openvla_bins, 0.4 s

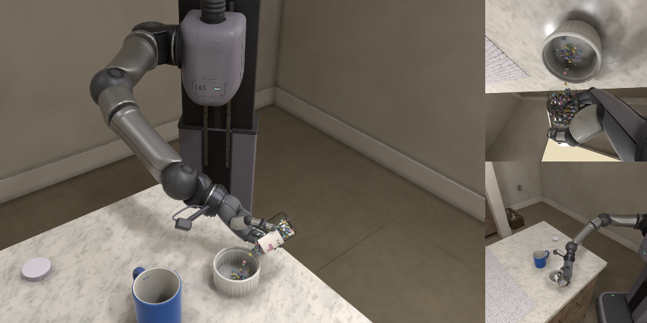R 58 135 864, 86 14 -48, 29 63 71, 40, tips 14 12 104, 18 64 105, 3 66 106, -11 66 102. Camera 704, 4 -82 -57

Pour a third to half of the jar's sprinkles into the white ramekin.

128 120 126 77 157 125 81 128 128 128 128 128 128 128 128 128 128 128 128
